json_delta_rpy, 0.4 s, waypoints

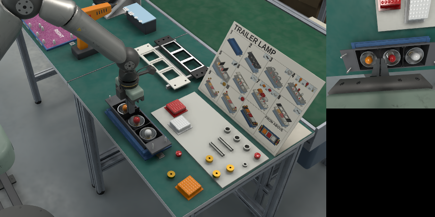R 545 -136 74, 0 0 -100, 0 -100 0, 2. Base. Camera 39 -1030 1089, 42 58 -70, 81 -58 1

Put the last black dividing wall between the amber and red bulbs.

{"arm": {"position": {"x": 0.1, "y": 0.0, "z": -15.0}, "rotation": {"roll": 0.0, "pitch": 0.1, "yaw": 0.0}, "grip": 0.00}}
